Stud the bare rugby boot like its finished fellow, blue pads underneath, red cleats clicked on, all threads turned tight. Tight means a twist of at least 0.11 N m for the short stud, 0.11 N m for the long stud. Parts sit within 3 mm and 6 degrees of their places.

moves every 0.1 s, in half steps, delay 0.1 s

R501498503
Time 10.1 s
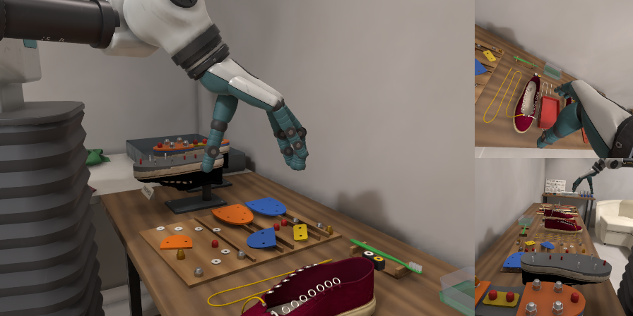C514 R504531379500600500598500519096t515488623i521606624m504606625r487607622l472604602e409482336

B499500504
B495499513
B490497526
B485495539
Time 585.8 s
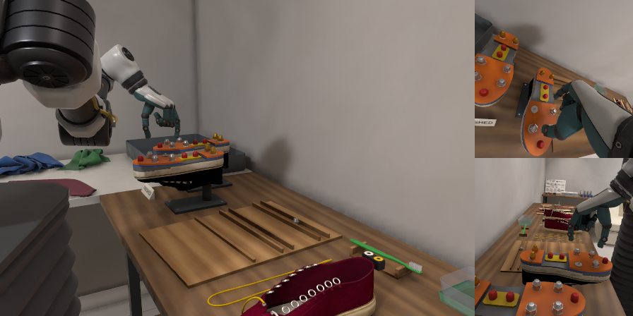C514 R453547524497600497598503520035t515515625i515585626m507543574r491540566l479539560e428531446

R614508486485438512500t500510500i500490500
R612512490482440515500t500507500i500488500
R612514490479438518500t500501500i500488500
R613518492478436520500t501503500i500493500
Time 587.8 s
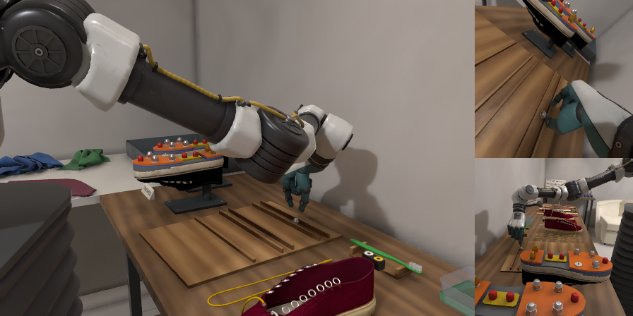C514 R538589488500600499447500585014t515527624i515566626m507544574r490540566l479539560e511530402

hold
hold
hold
hold
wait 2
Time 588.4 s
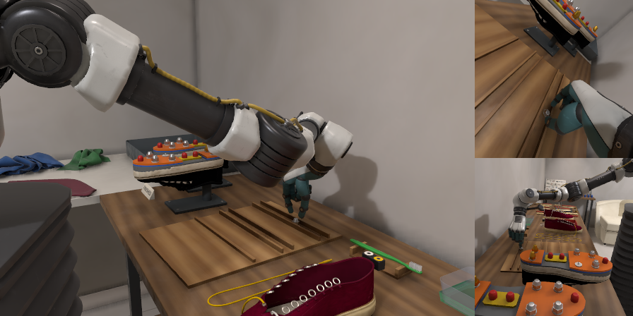C514 R538592488500600500447500585014t515527624i515566626m507544574r490540566l479539560e511531402

R494494498502500501500
hold
hold
R499496497
hold
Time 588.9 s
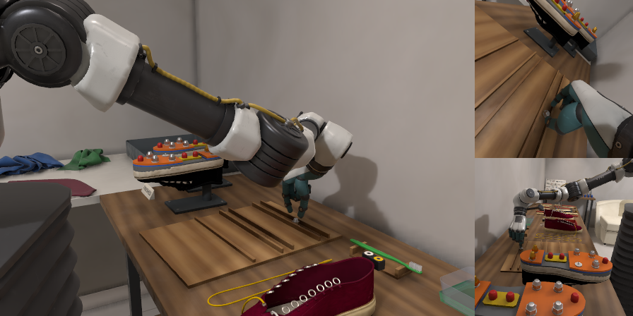C514 R537591488500600501447499585014t515527624i515566626m507544574r490540566l479539560e511531401

hold
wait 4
R498506499
R500516500
R498520499
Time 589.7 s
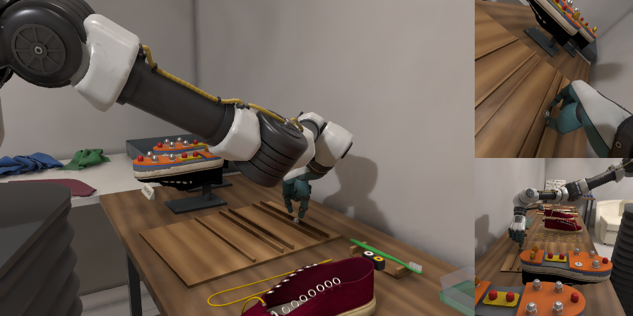C514 R538593488500600501447499585014t515527624i515566626m507544574r490540566l479539560e510532403

R496518499
R496514499
R497510497
R499504497
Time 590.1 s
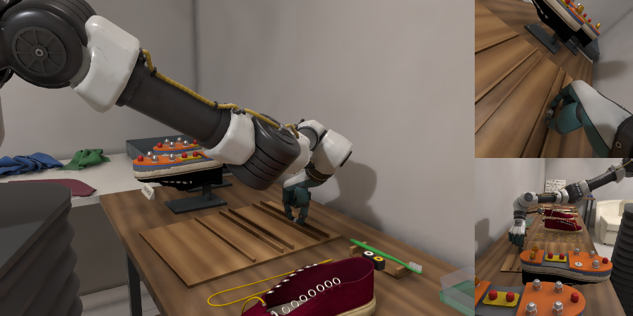C514 R538597489500600501447499585014t515527624i515566626m507544574r490540566l479539560e508534404

R499500497
hold
hold
R497500497t500505500i500495500
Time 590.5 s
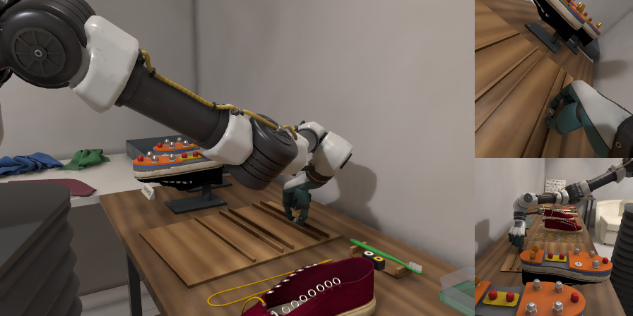C514 R538598488500600501447499585014t515527624i516566626m507544574r490540566l479539560e508534405

hold
Rt500505500i500494500
Rt500505500i501493500
Rt500501500i500497499
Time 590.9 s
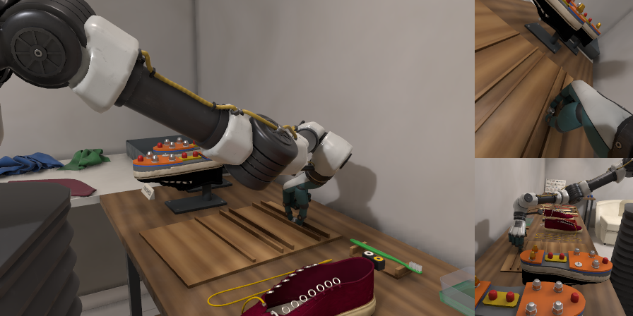C514 R538597489500600501447499585008t515531625i515563626m507544574r490540566l479539560e508534405

Rt500505499i501493498m500499499r500500499l500500499
Rt500507498i501492497m500500497r500500497l501500497
hold
Rt500508498i501491498m500500497r500500497
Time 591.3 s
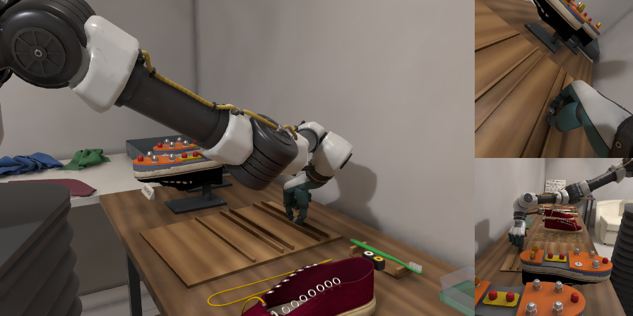C514 R538597488500600501447499585006t515532625i515561626m507544572r490540564l479539557e508534405

Rm500500497r500500497l500500497
R497498497
R497496497m500500497r500500497
R497488497i501493498m500500497r500500497l500501498
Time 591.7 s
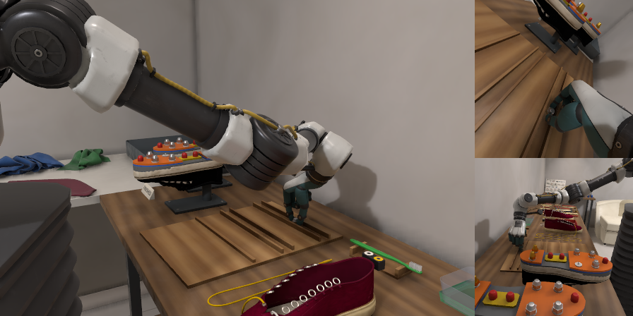C514 R538597488500600501447499585006t515532625i515561626m507544569r491540561l479539555e508534405

R497480497
R497472497t500509498m500500497r499501498
R492468493
R481472489l500501499
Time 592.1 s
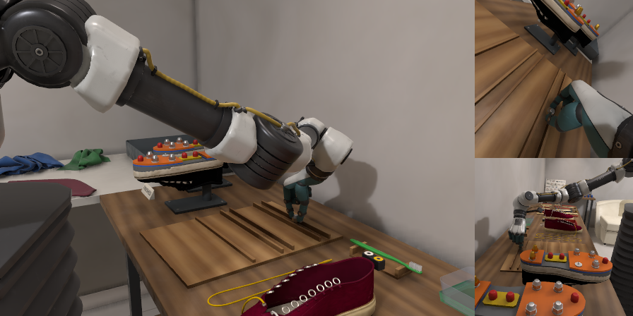C514 R537593488500600501447500585006t515532625i515561626m507544565r490541558l479540553e510532402

R469478480
R458488476t500507498r500502499
R456498474
R463508478
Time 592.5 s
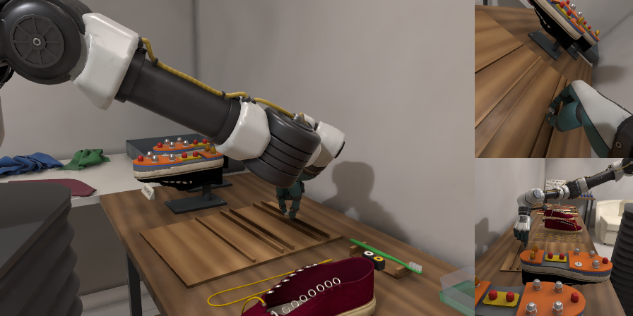C514 R530591484500600500447500585006t515532625i515561626m507544565r490542557l478541552e516528392

R475516487
R488520493
R494524498
R496518499
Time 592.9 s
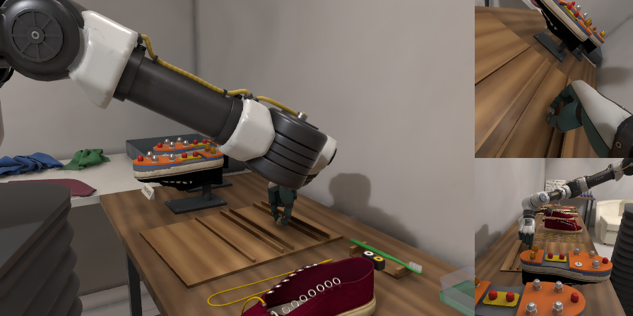C514 R527595482500600501447500585006t515532625i515561626m507544565r490543557l478541552e516529389

R496510499
hold
hold
Rt500506498i501494498
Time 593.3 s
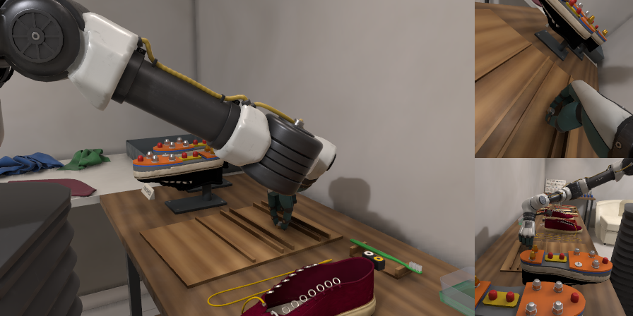C514 R527597482500600501447499585006t515532625i515561626m507544565r490543557l478541552e514531390

Rt500502499i500498499
Rt500499500i500501500
Rt500497500i500503500
Rt500495500i499505500
Rt500494500i500507500m500499504r500500502l500499503
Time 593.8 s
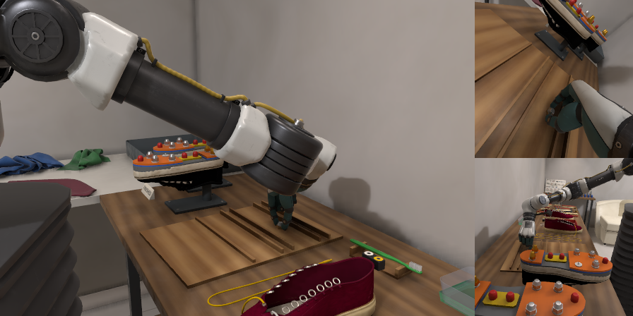C514 R527597482500600501447499585009t515530625i515563626m507544565r490543557l478541552e515531390

Rt500494500i500507500m500499505r500497504
Ri500505500m500500504r500497504
Rm499500502r500499502l500500502
R498494499m499500505r500500502
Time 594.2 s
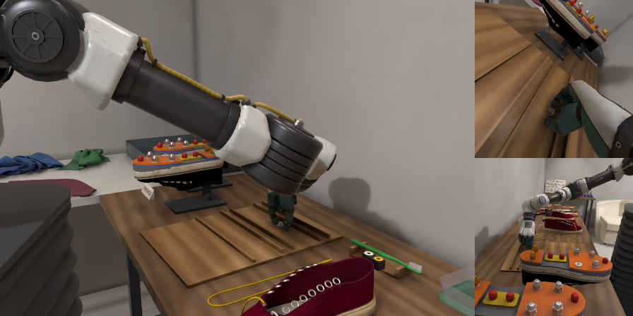C514 R527598482500600501447499585017t515525624i515569625m507543569r490540561l478540555e514531390

R498492499t500505499i500497499r500500505l501499504
R498484499t501515497i502487497m500500501r500500502l501499502
R497476497t502525493i503477493m500500497r500501498l501500499
R497468497t499497501i499501501m500501501r500500501l500500501
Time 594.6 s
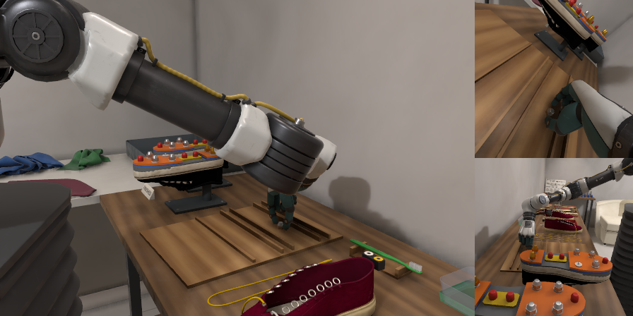C514 R527597482500600500447500585011t515529623i516566624m506543573r490540565l479539558e515530390

R498464499t499489503i498510503m500500502r500500502
R498476499r500500502l500500502
R498488499t500494501m500500501r500500501l500500501
Ri500501500r500500501
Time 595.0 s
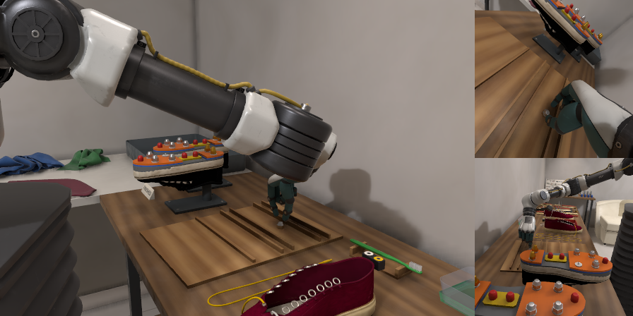C514 R527591482500600501447500585012t515528624i515566625m506543574r490540565l478539559e518525389

hold
hold
Rl501500500
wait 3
Rt500499500i500502500m500500501
Rt500491502i500512502m499501512
Rt500477502i501524502m498512533
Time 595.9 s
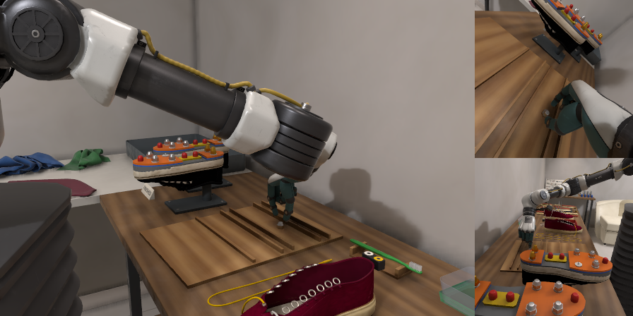C514 R527591482500600501447499585018t515524625i515570626m506543577r490540566l479539559e518525389

Rt500468500i504532500m498541547
Rt500471497i504525497m499555538
Ri507516497m502550518
Rm502529503
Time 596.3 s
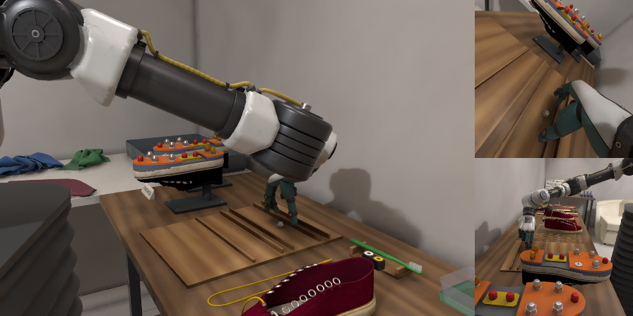C514 R527591482500600501447499585093t515491624i520603625m505595626r490540566l479539559e518525389

Rt500497499
Rm501504499
hold
R499492497t500516501i500488501m500488499
R499484497500496500500m500488500
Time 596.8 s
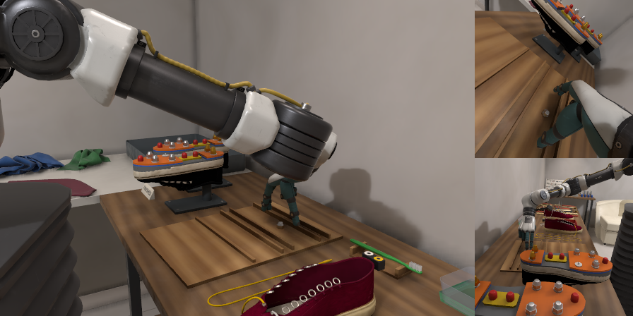C514 R527591482500600501447499585096t515488623i523606624m507606625r490540566l479539559e518525389

R500480500500488500500t500514501i500487500m500488500
R498486499500478500500t500512500i500489500m500488500
R496494499498472499500t500513500i500488500m500488500
R498498499500470500500t500513500i500487500m500488500
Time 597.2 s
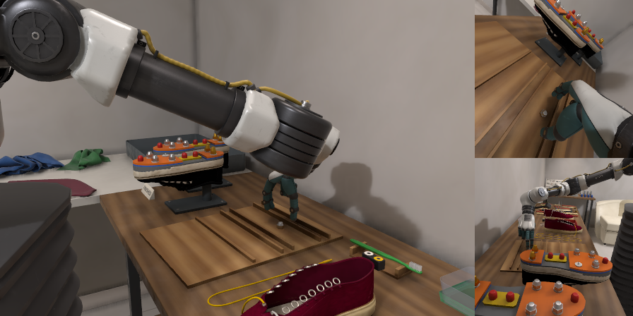C514 R528589482500600500439500579066t515508625i523588625m506589625r490540566l479539559e516526392

R498502499500474500500t500511500i500488500m500488500
R496510499500484500500t500509500i500488500m500488500
R497512497t500509500i500488500m500488500
R497506497t500499500i500499500m500498500
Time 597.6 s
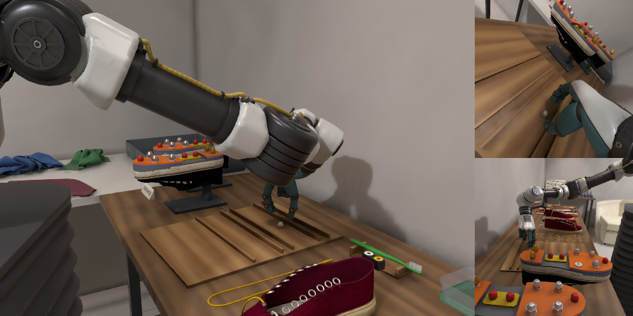C514 R528590483500600500428500569040t515520625i523574625m506576625r490540566l479539559e514530396

Rt501513497i500493499m500493498r500500499l500500499
Rt500504500i500497500m500495500r500499500l500500501
Rm500496500r500500501l500500501
Rt500504500i500497500m500498500r499500500l500500501
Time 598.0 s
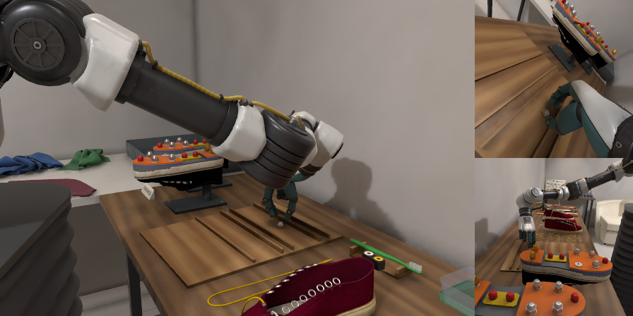C514 R528591482500600500427500569022t515530624i523566625m506566625r490540566l479539559e513530397

Rt502524491i499487496m499489495r500501498l500500498
Rt500499500i501500500m500499500r500500499l500500499
Ri500503501
Rr500500501l500500501
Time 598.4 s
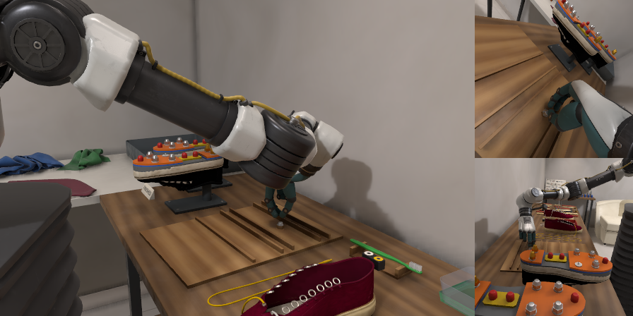C514 R528591483500600500427500569007t516539622i524560624m506561623r490540565l478539559e513530397

hold
R499494497i500501500
R497480497
R497464497
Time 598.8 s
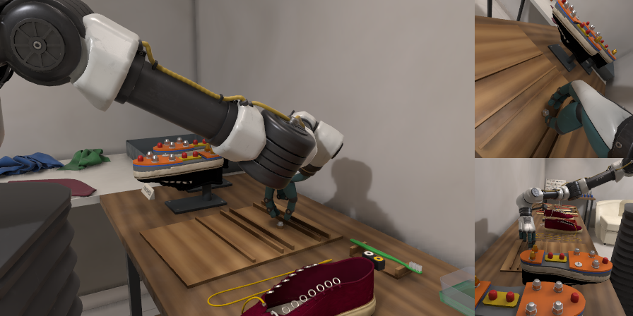C514 R528591482500600500427500569022t515528624i523565625m506565625r490540566l478539560e514530396

R499454497
R497456497
R496468499
hold
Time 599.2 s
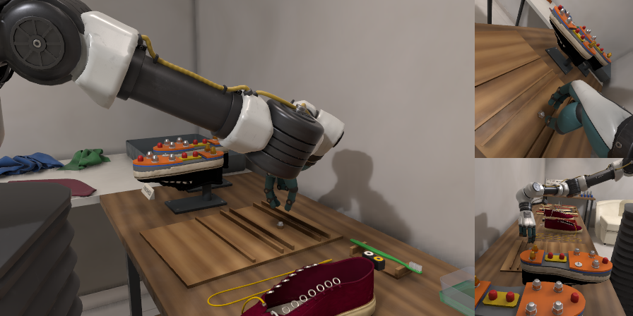C514 R528584482500600500428500569022t515528624i523565625m506565625r490540566l478539560e516525395

hold
hold
hold
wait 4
R496520499
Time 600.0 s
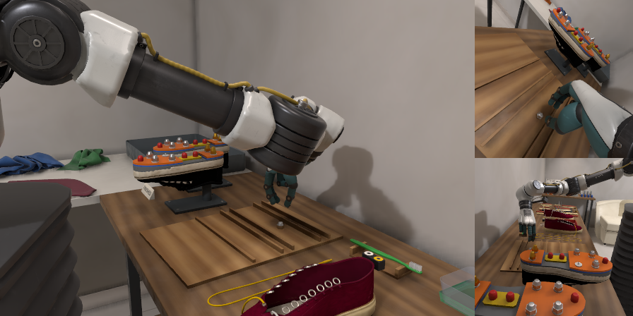C514 R527583482500600500427500569022t515528624i523565625m506565625r490540566l478539560e517525395

R496544499
R496554499
R498550499
R498542499
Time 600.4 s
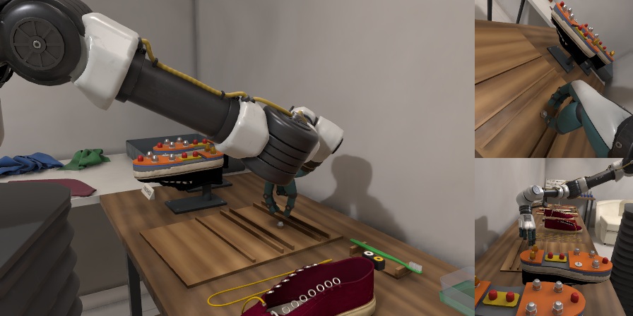C514 R527590482500600500428500569022t515528624i523565625m506565625r490540566l478539560e514530396

R496532499
R499516497
R499504497
hold
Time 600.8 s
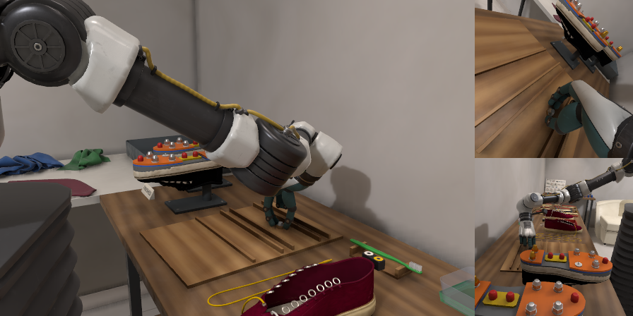C514 R527598483500600500427500569022t515528624i523565625m506565625r490540566l478539560e510534399

hold
Rt500505500i500495500m500496500
hold
Ri500495500m500496500
Rt500505500i500495500m500496500
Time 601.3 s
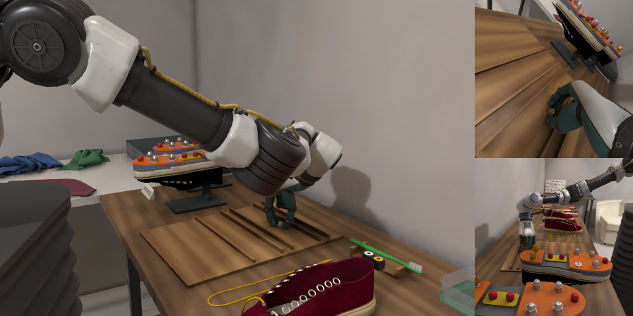C514 R528598482500600500427500569016t515531625i524561625m506562625r490540566l478539560e510534399

Rt500503500i500495500m500496500
R496500499t500500499i500500499m500496501
Rt500504499i500498499m500499500
Rt500509498i499496499m500499499r500500499l501500499
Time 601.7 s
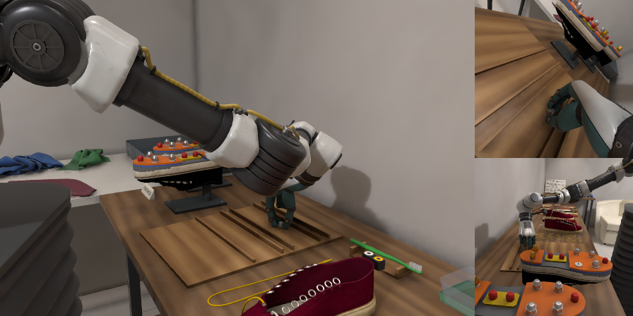C514 R527597483500600500427500569013t515531625i524559625m506558626r490540566l478539560e510534399

Rt501513497i499494499m500498498r500500497l501500497
Rt501511497
Rt501510497i499494498m500497498r500500497
Rr500500497l501501497
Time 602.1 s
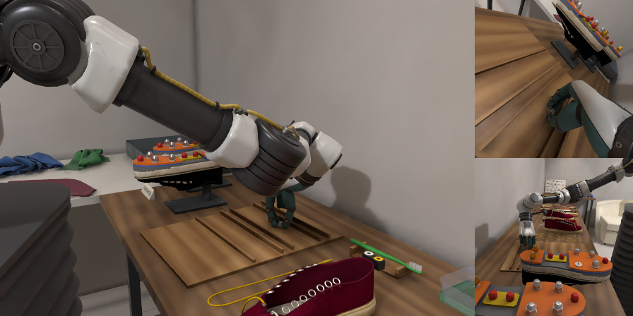C514 R527598482500600500427500569011t515533624i524559626m506559625r490540563l479539557e510534399

hold
Rr500500497
Rr500500497l500500498
hold
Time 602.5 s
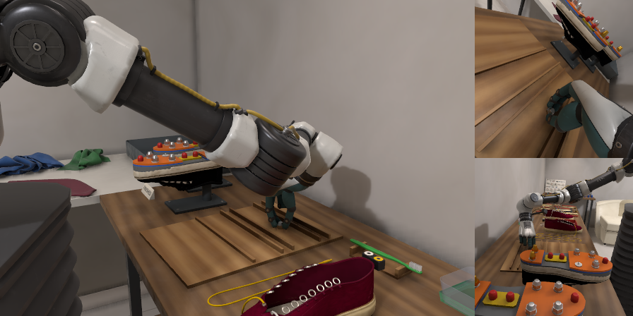C514 R527598483500600500427500569011t515533624i524558626m506558624r490540560l479540554e510534399

R496498499r500501497l500500498
hold
R498494499
R498492499t502510497r499501499l500501499
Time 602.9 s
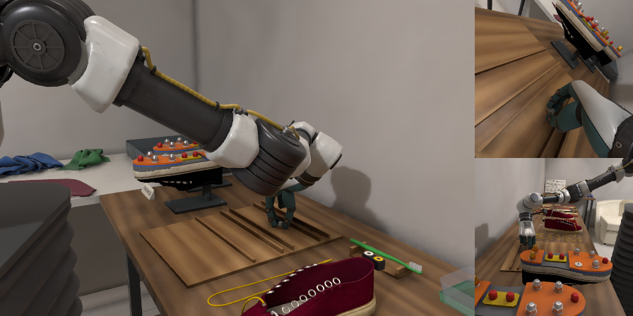C514 R527598483500600500427500569011t514533624i524558626m506558624r490541557l479540552e510534399

R498486499
R496480499
R497482497r500502499l500501499
hold
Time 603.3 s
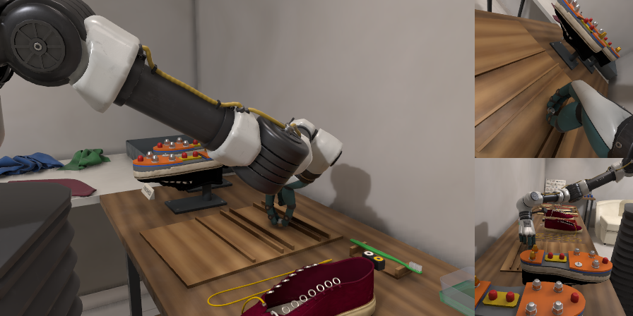C514 R527595483500600500427500569011t515533624i524559626m506559624r490542556l478541551e511533398

hold
hold
R498476499500498500500
R493456502500496500500
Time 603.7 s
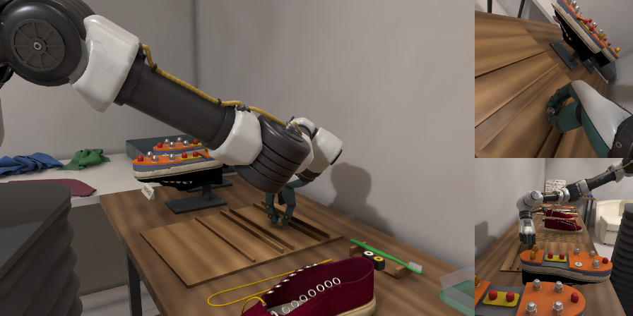C514 R527594483500600500427500569011t515533624i524559626m506559624r490543556l478542551e512532398

R480434514497488501500
R461424526494480504500t503509498i499493498
R444422543494476506500
R434428553494472506500
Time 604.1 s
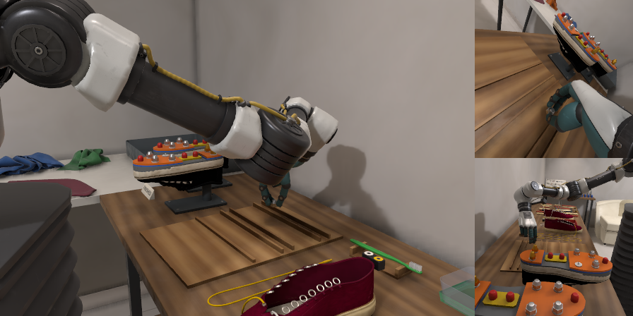C514 R521580488498600497420500560011t516533624i525559626m506558624r490543556l478542551e510531405

R426432558494470506500
R422436557492470505500
R420440556492472504500
R420440556494474504500
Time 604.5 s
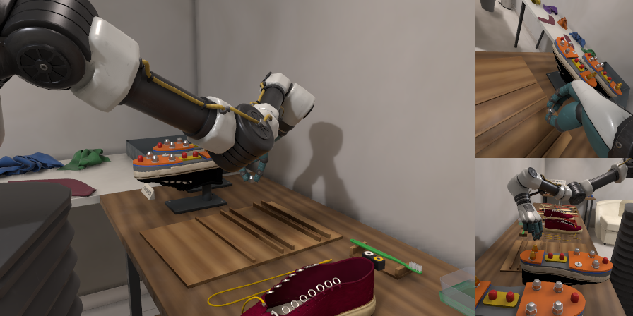C514 R508569498495600492410499544011t516533625i525559626m506558624r490543556l478542551e500531421

R419442554496476505500
R417444553498476506500
R414446550499478504500
R411448546501480503500
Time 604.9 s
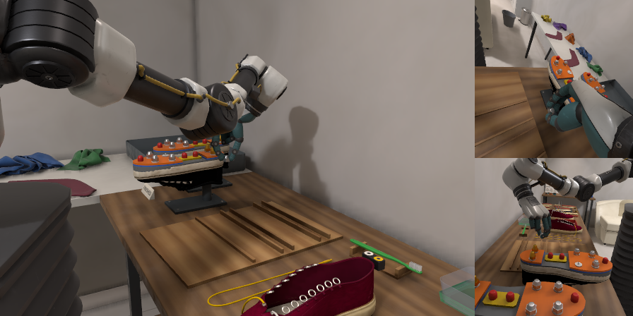C514 R489557511493599488404496526011t516533625i525559626m506558624r490543556l478542551e481518444

R407452541503484499500
R403454539505484498500
R403460539508488496500
R400464540510490495500
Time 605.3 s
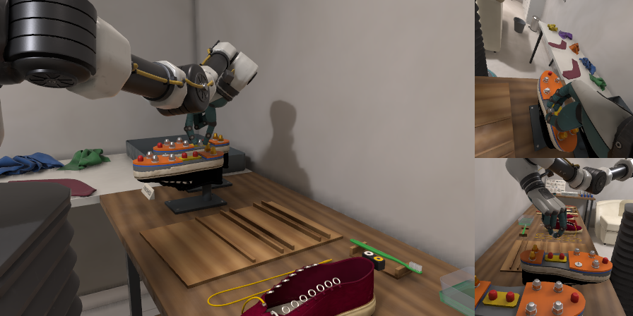C514 R470549521495599490401496515011t516533625i525559626m506558624r490543556l478542551e468510452

R402474537512492496500
R406482532512492496500
R425502524510494495500
R445520516508496495500i498492497m500498500
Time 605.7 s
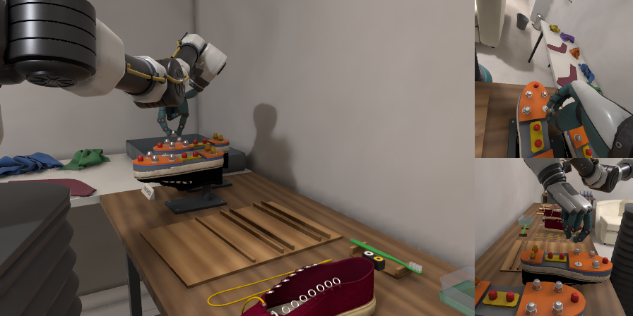C514 R452546528499600498400499509011t516533625i525559626m506558624r490543556l478542551e457509455

R470534506
R489536500504500499500
R497522497
hold
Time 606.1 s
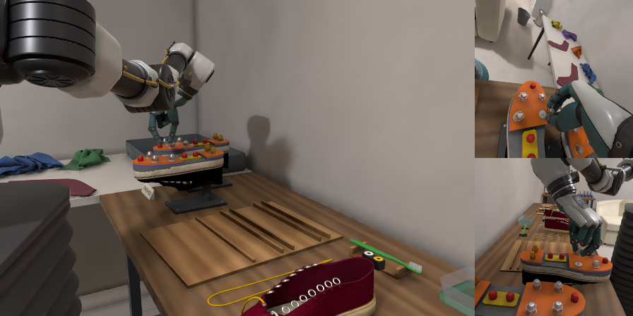C514 R449553530500600500400500509011t516533625i525558626m506558625r490543556l478542551e455512455

hold
hold
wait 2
R498496495
hold
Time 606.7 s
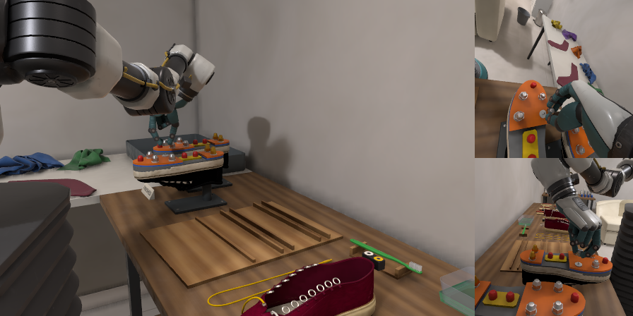C514 R449553530500600501400500509011t516533625i525558626m506558625r490543556l478542551e455513455

hold
hold
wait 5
R499506496
R499516496
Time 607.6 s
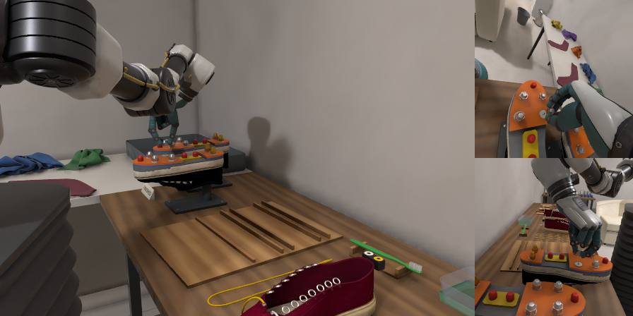C514 R449553530500600501400500509011t516533625i525558626m506558625r490543556l478542551e455513455

R499522496
R498518495
R498514495
R498510495
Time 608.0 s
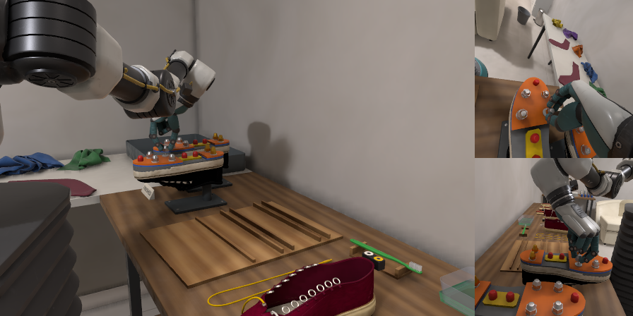C514 R449558530500600501400500509011t516533625i525558626m506558625r490543556l478542551e455514454

R497506497
R497504497
hold
hold
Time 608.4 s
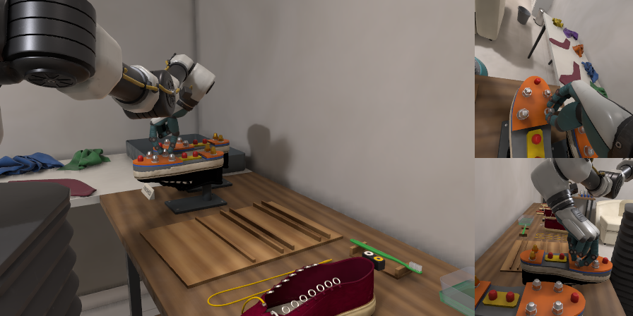C514 R449560530500600501400500509011t516533625i525558626m506558625r490543556l478542551e454514454

R499498496498518499500t501512497i497492497m500497499
R499498496498536499500t502517495i497489496m500495498r500500501l500500501
R499498496500544500500t502518494i497488496m499494497
R499498496502554501500
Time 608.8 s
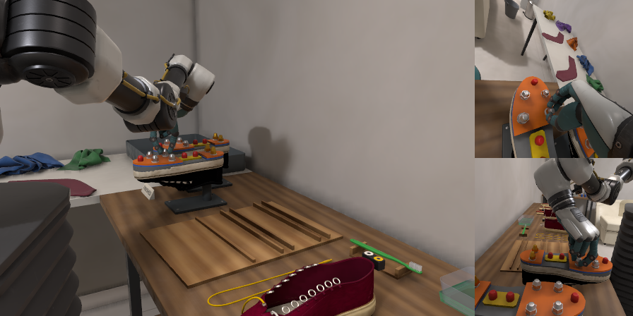C514 R449560529500600500404500527010t514534625i524559626m506558625r490543556l478542551e456525450

R499498496500566500500t504518494r500500499
R497496497500576500500
R497496497500580500500
R497496497500564500500
